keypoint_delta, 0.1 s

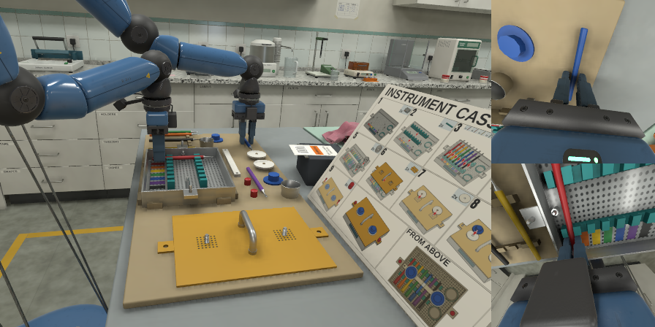R -206 316 799, 0 100 0, 23 0 -97, 9. L 21 329 1011, 0 100 0, 97 0 23, 18. Base. Camera 355, 2 38 93, 100 -6 0

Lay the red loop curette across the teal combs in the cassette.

R499500500497501515504501486 L499501500485499496520499504 B500500500
